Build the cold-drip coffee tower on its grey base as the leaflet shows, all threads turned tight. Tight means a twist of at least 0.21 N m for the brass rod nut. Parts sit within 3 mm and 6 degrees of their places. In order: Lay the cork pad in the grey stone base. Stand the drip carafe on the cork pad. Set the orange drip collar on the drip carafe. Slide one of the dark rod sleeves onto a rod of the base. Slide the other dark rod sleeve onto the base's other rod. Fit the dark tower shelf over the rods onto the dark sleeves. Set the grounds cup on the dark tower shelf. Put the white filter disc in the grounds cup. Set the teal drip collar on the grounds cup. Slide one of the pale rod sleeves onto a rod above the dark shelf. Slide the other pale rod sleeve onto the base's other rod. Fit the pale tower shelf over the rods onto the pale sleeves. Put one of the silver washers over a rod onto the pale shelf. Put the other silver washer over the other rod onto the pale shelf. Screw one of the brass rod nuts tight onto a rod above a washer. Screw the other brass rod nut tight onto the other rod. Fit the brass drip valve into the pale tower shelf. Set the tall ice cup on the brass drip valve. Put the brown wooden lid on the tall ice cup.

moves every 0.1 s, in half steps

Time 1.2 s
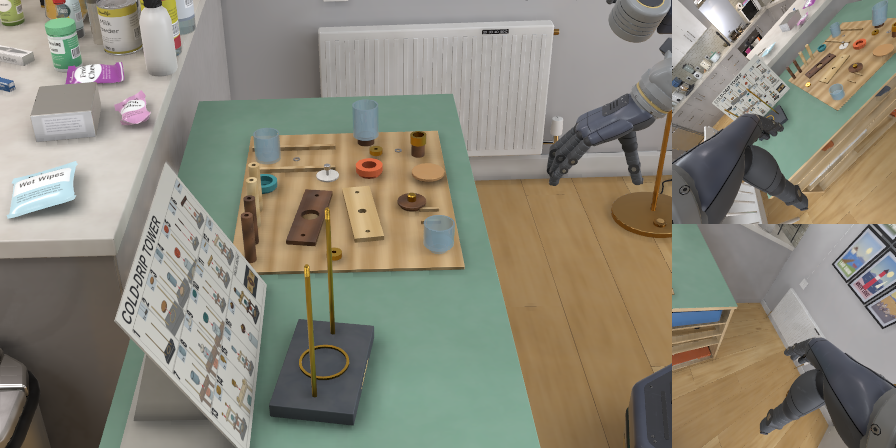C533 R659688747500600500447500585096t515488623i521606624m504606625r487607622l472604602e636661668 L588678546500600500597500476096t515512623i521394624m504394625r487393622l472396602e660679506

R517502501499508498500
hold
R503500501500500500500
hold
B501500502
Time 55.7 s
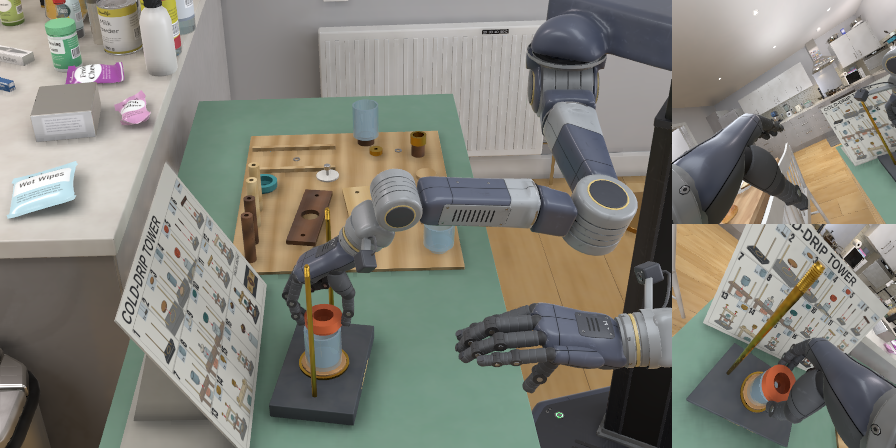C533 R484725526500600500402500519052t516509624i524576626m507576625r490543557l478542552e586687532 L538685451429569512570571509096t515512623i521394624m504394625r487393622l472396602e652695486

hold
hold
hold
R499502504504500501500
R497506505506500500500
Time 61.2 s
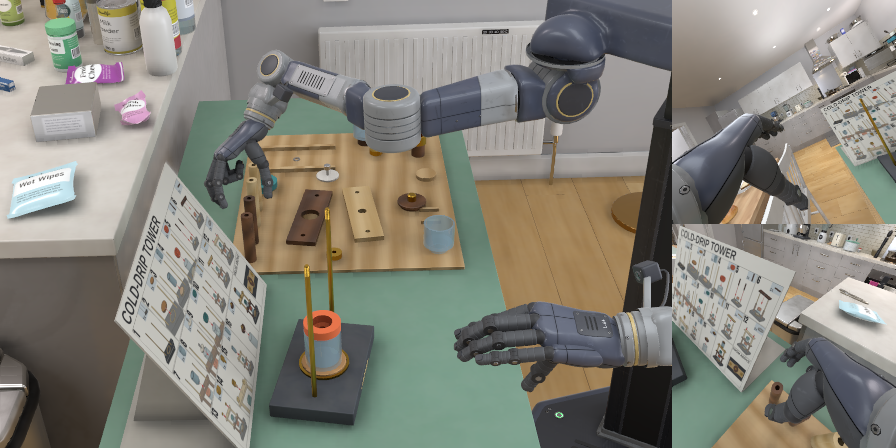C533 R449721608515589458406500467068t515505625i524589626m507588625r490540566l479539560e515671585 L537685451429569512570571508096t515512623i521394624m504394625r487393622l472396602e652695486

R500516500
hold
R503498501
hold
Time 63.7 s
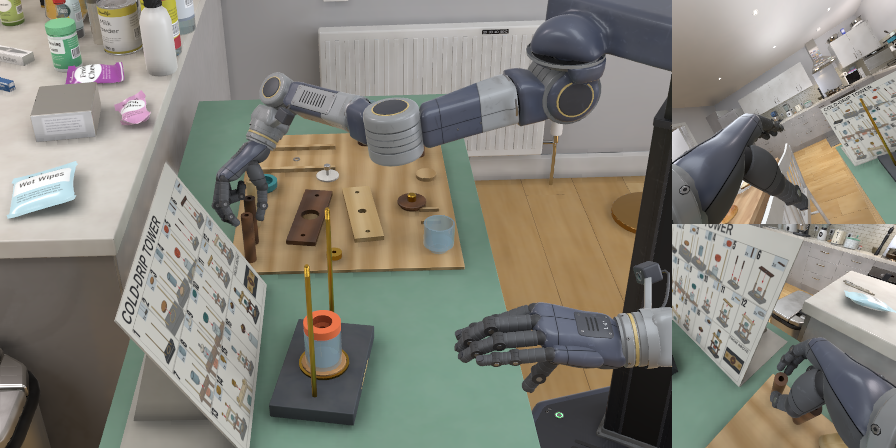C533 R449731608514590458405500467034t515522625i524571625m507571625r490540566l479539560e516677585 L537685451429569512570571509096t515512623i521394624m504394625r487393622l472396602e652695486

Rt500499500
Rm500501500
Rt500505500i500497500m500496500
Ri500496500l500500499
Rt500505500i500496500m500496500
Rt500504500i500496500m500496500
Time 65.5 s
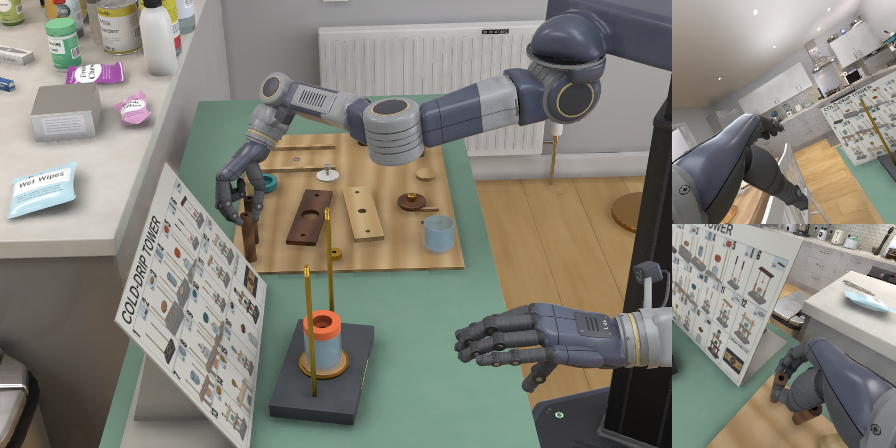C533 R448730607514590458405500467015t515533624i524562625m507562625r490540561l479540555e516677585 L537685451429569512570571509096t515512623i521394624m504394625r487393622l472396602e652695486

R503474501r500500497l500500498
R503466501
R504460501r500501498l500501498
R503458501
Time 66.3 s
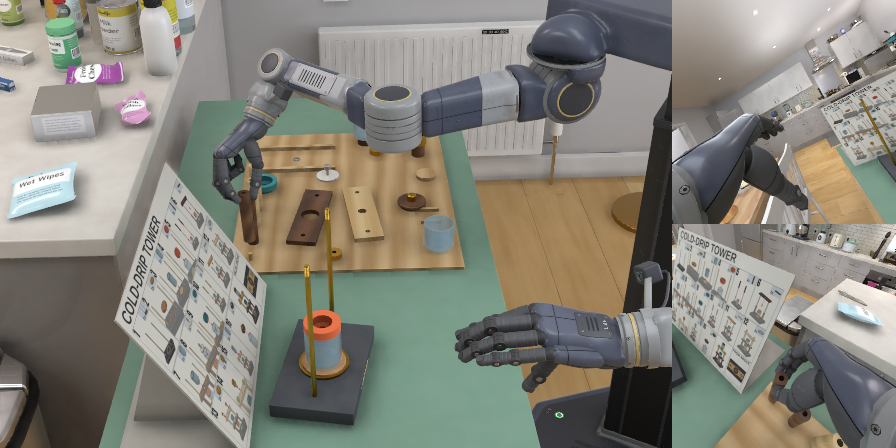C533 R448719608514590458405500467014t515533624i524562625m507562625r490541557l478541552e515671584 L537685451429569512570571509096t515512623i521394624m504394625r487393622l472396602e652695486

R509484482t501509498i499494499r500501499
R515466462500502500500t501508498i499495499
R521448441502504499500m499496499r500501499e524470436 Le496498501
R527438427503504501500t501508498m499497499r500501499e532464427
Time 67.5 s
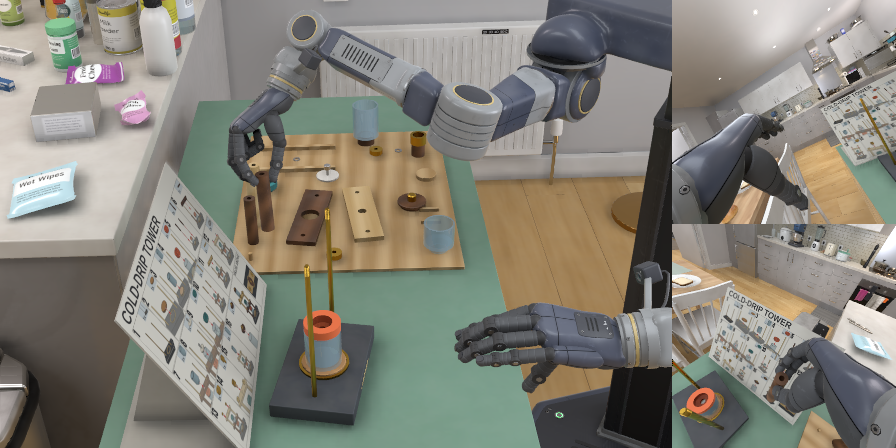C533 R463684564510591459403500476015t515532624i524562625m506561625r490543557l478542551e541654548 L537685451429569512570571509096t515512623i521394624m504394625r487393622l472396602e652695486

R530438415l500500501
R530440415500502500500
R531442413500502500500
R531446411500504500500
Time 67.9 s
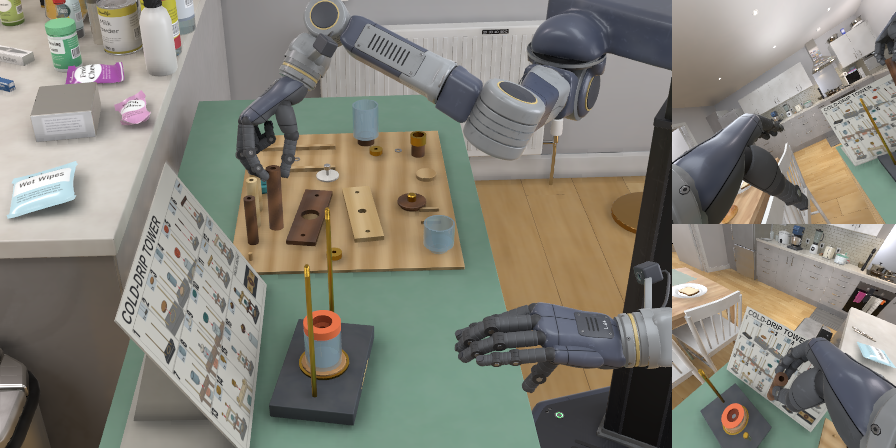C533 R469671544509591459402500479015t515532624i524562625m507561625r490543557l478542552e553651541 L537685451429569512570571509096t515512623i521394624m504394625r487393622l472396602e652695486

R531450411500504500500e552488480
R533452410501504502500
R534452408501504502500
R532456408500504500500
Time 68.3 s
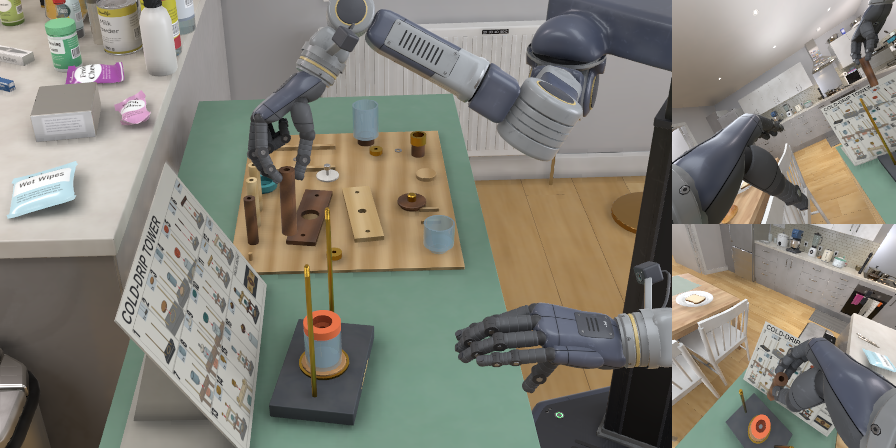C533 R475661524507591460402500482015t515532624i524562625m507561625r490543557l478542552e564649536 L537685451429569512570571509096t515512623i521394624m504394625r487393622l472396602e652695486

R529472418500504500500
R525490432
R517514459500502500500
R506528486e512520492
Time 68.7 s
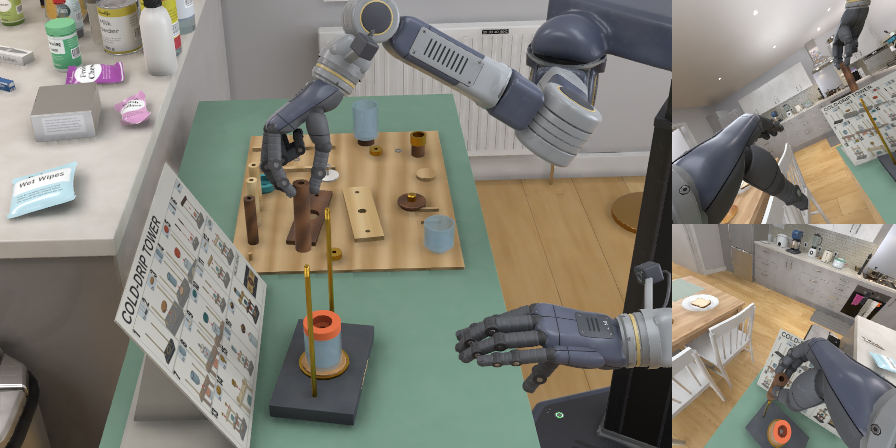C533 R480659509506591460401500484015t515532624i524562625m507561625r490543557l478542552e569651534 L538685451429569512570571509096t515512623i521394624m504394625r487393622l472396602e652695486

R501522497e507510496
hold
R503500503
hold
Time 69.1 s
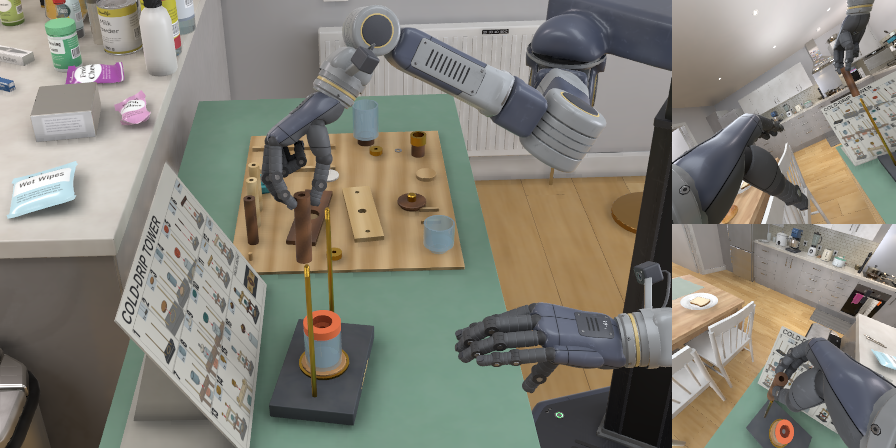C533 R480662509506591460401500485015t515532624i524562625m507561625r490543557l478542552e571652534 L537685451429569512570571509096t515512623i521394624m504394625r487393622l472396602e652695486

hold
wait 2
Rt502507498
hold
hold
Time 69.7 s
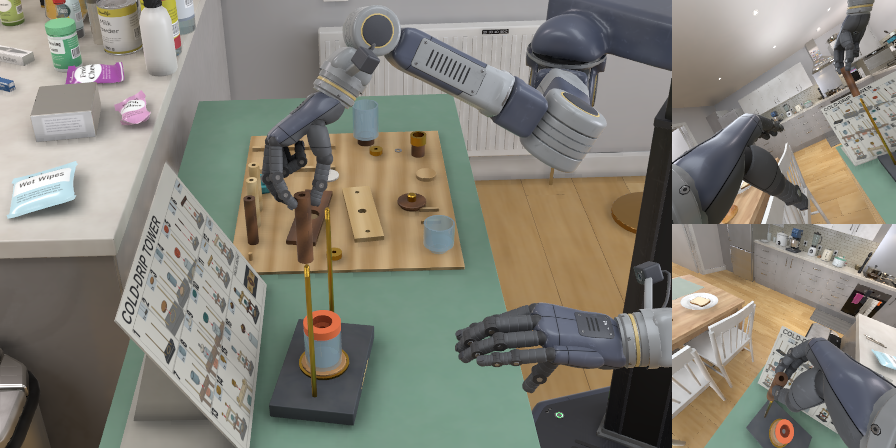C533 R480662509506591460401500485015t516532624i524562625m507561625r490543557l478542552e571652534 L538685451429569512570571509096t515512623i521394624m504394625r487393622l472396602e652695486

hold
hold
hold
R501500504
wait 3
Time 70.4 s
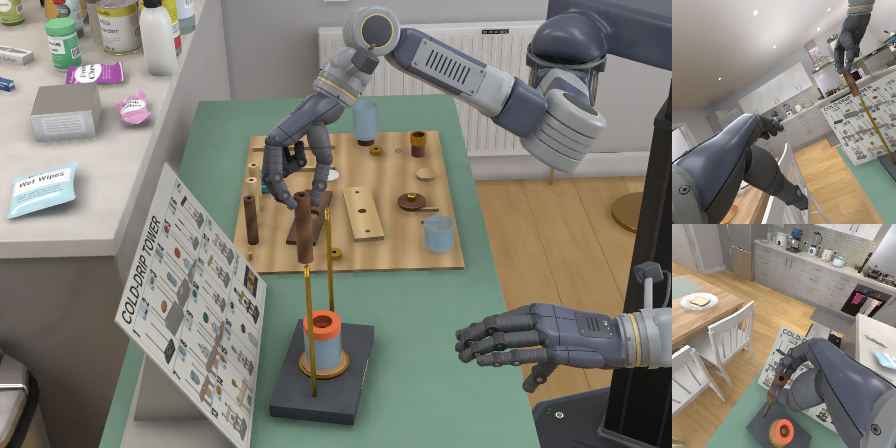C533 R480662509506591460401500485015t516532624i524562625m507561625r490543557l478542552e571652534 L537685451429569512570571509096t515512623i521394624m504394625r487393622l472396602e652695486

R503506501506500500500
R504512501511500501500
R503508501
hold
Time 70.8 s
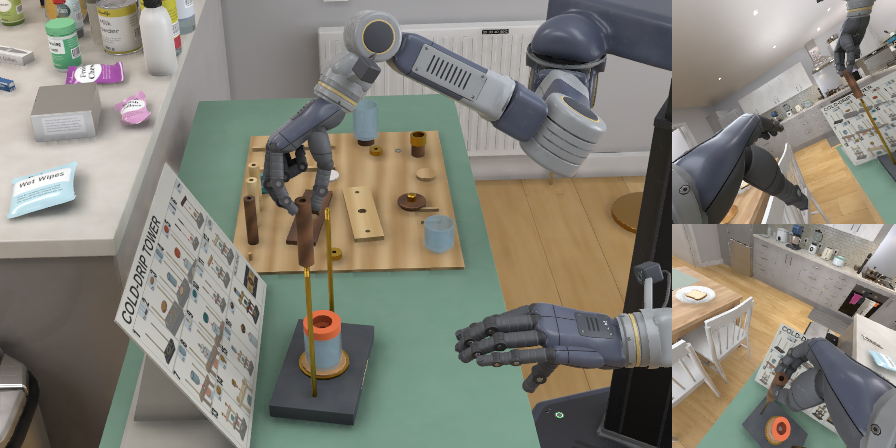C533 R480664509506593464401500485015t516532624i524562625m507561625r490543557l478542552e571654533 L537685451429569512570571509096t515512623i521394624m504394625r487393622l472396602e652695486

hold
hold
hold
Rt500506498i499496499
hold
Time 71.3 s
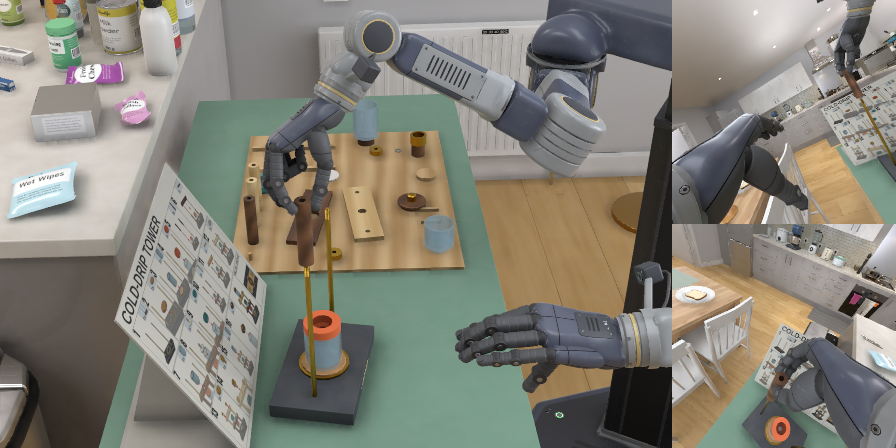C533 R480664509506593464401500485015t516532624i524562625m507561625r490543557l478542552e571654533 L537685451429569512570571509096t515512623i521394624m504394625r487393622l472396602e652695486

hold
R503502501
R503506501
R503508501
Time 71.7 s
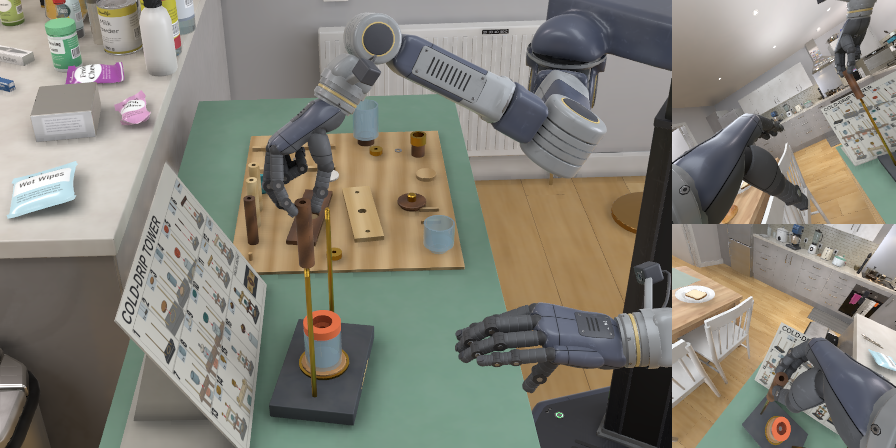C533 R480665509506593464401500485015t515532624i524562625m507561625r490543557l478542552e571654533 L538685451429569512570571509096t515512623i521394624m504394625r487393622l472396602e652695486

R503508501
R503508501
R503506501
hold
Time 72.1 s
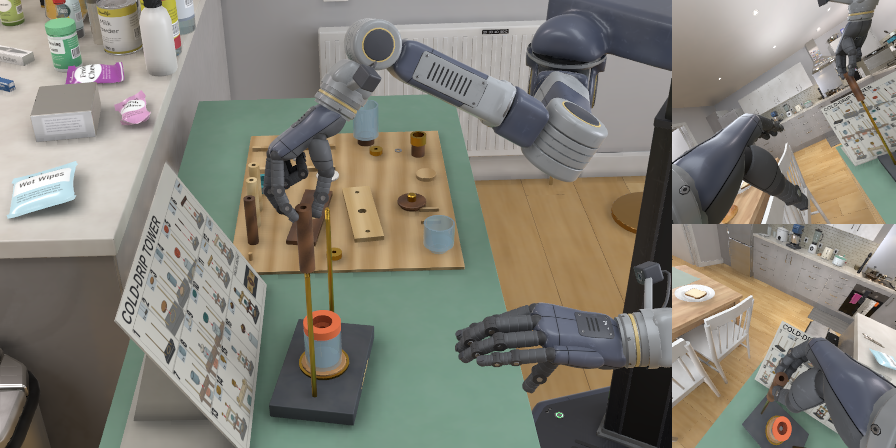C533 R480667509506593464401500485015t515532624i524562625m507561625r490543557l478542552e571656533 L537685451429569512570571509096t515512623i521394624m504394625r487393622l472396602e652695486

R503500503
hold
hold
hold
R501506502t501511497i499494498m499496499
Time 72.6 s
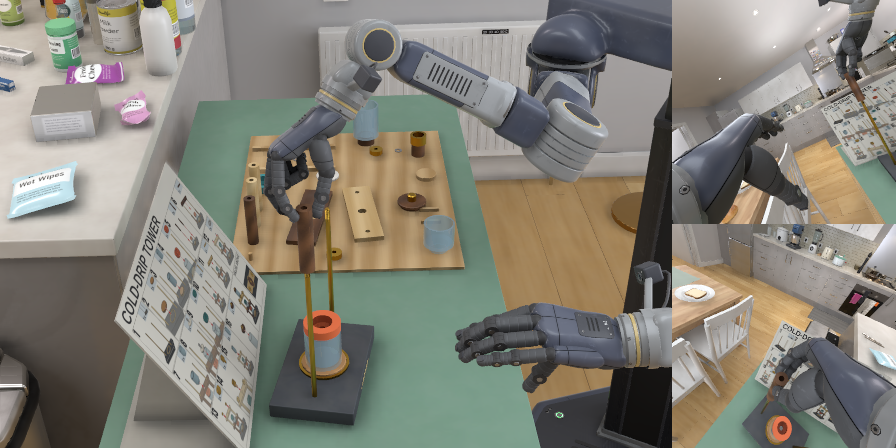C533 R481667509506593464401500485015t515532624i524562625m507561625r490543557l478542552e571656533 L538685451429569512570571509096t515512623i521394624m504394625r487393622l472396602e652695486

R500516500t501516495i498491497m499494498
R502520499l501500499
R503518501t502516495m500493497r500500499
Rt502513496i499492498m500495498l500500499
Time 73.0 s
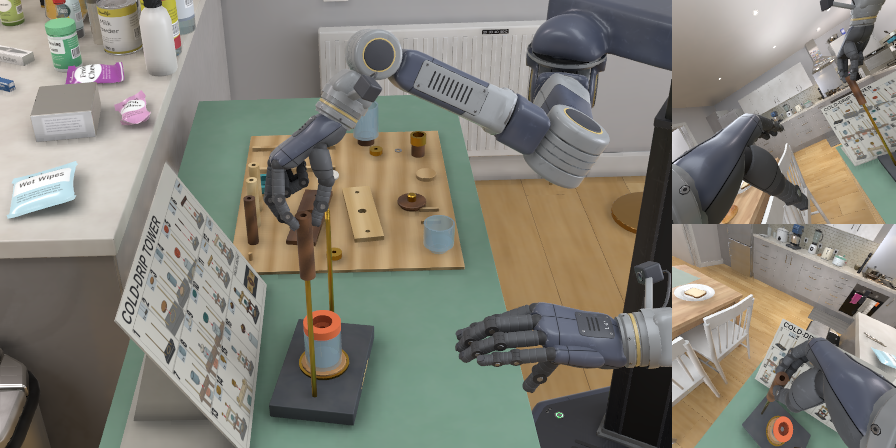C533 R480670509505593464401500485014t515533624i524562625m506561625r490543557l479542551e572658532 L538685451429569512570571508096t515512623i521394624m504394625r487393622l472396602e652695486

Rt502515496m500494498
Rt501516495i498491497
Rm500493497
Rt501515495
R501502502
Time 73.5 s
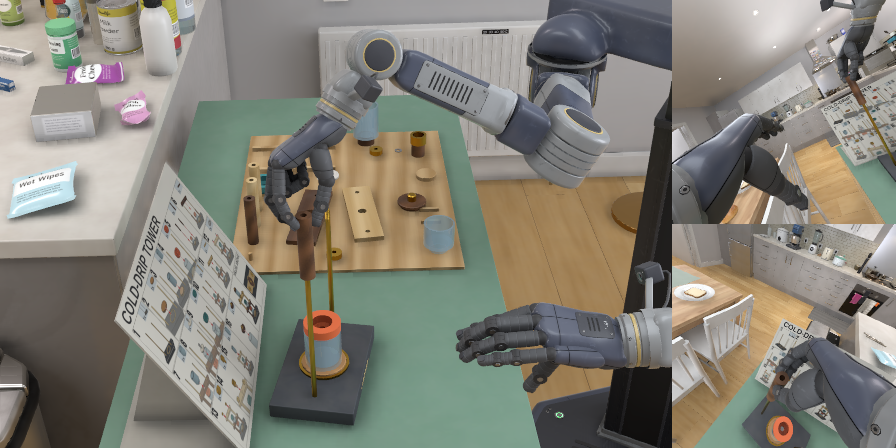C533 R480670509505593464401500484013t515533624i523562625m506561625r490543556l478542551e572658532 L538685451429569512570571509096t515512623i521394624m504394625r487393622l472396602e652695486

R501498502
R501494502
R501490502
R503490503t500510497i499494498m500496498
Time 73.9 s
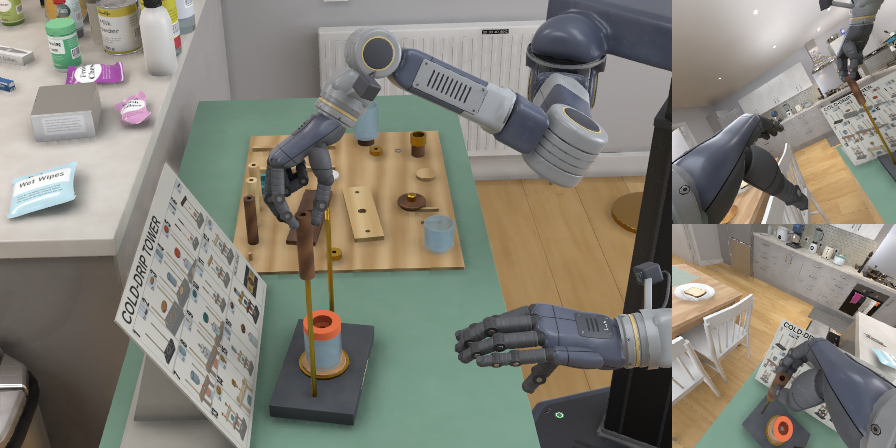C533 R480669508506593464401500485013t515533624i523562625m506561625r490543556l478542551e572657532 L537685451429569513570571509096t515512623i521394624m504394625r487393622l472396602e652695486

R503494503
hold
hold
hold
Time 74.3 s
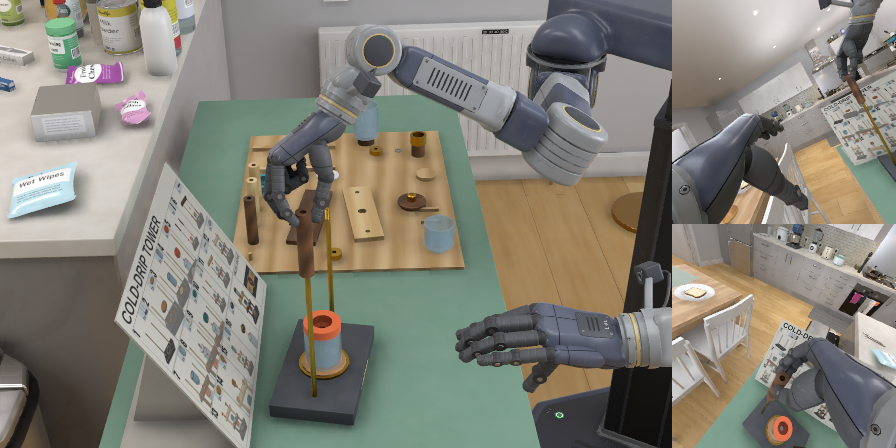C533 R480669509506593464401500485014t515533624i523562625m506562625r490543556l478542551e571657532 L538685451429569512570571509096t515512623i521394624m504394625r487393622l472396602e652695486

hold
hold
R504504501502500499500
R504508501
R504510499
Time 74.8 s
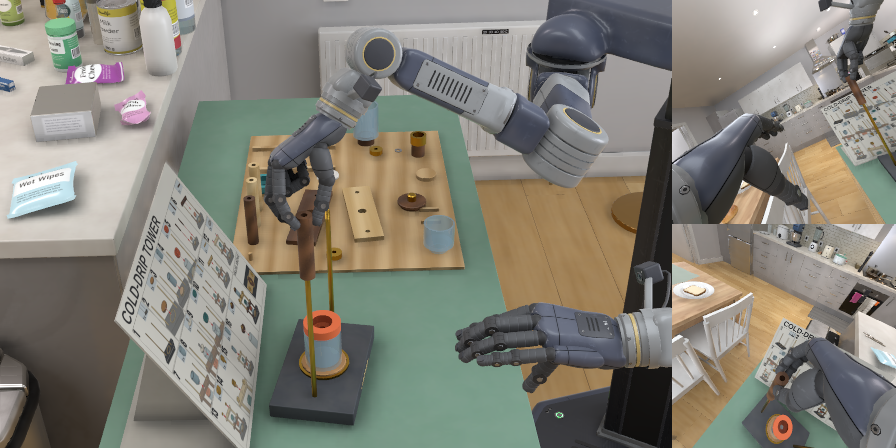C533 R481670508506593465401501485014t515533624i523562625m506562624r490543556l478542551e572658532 L538685451429569512570571509096t515512623i521394624m504394625r487393622l472396602e652695486

R503510501
R503510501502500499500i499493498m500495499
R501508502t500512496m500494498
Rt501514496i499492498m500493498
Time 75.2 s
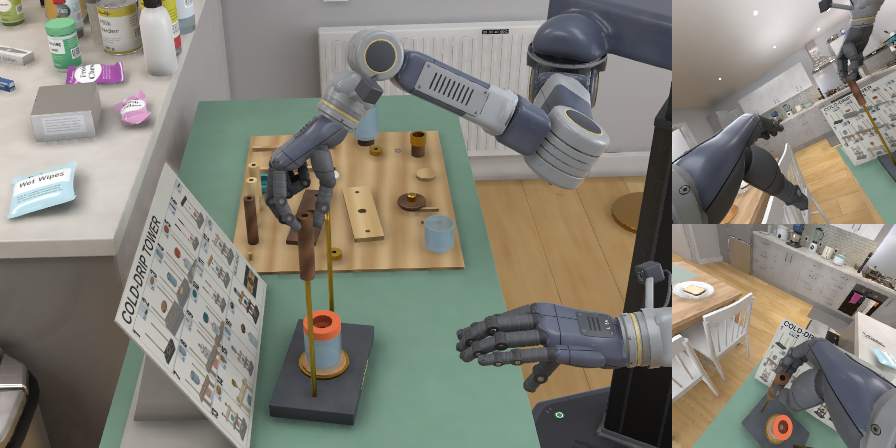C533 R481670508506594465401500485014t515533624i524562625m506562625r490543556l478542551e572658532 L538685451429569512570571509096t515512623i521394624m504394625r487393622l472396602e652695486

Rt501515495i498491497
hold
R503502501
R503498501e504492501
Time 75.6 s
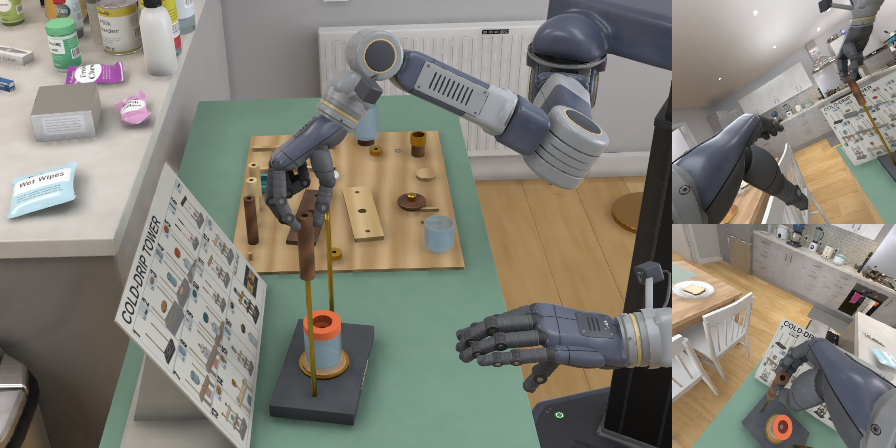C533 R481670508506594466401501485013t515533624i524561625m506562625r490543556l478542551e572658532 L538685451429569512570571509096t515512623i521394624m504394625r487393622l472396602e652695486

R501494502500500500500e503488501
R501490502e494494502
R503490501t500509497i499494498m500495498
hold
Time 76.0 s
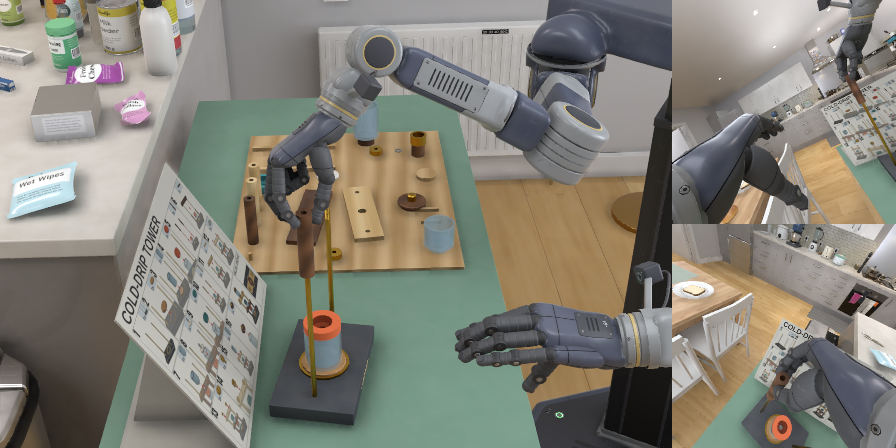C533 R481669508506594466401501485014t514533624i524561625m506562625r490543556l478542551e572657532 L537685451429569512570571509096t515512623i521394624m504394625r487393622l472396602e652695486

hold
Rt501510497
hold
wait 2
R501504502
